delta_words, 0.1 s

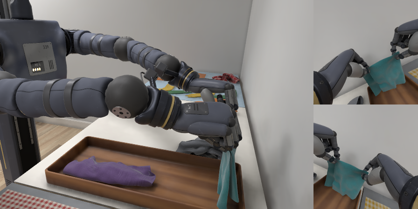R 150 223 397, 55 82 18, 83 -51 -21, 0, tips 16 38 123, 17 54 124, 7 45 63, -10 43 56, -22 42 51. L 183 223 508, 36 81 -46, -81 52 28, 0, tips 14 -39 126, 17 -53 126, 6 -45 63, -10 -43 56, -22 -42 51. Base. Camera 401, 1 34 94, 100 -4 0

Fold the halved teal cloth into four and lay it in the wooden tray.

R right 0 open 1t501513495i502488495m500500500r500500500l501499501 L right 0t502478492i504522491m500501501r500500500l500500500 B500500500
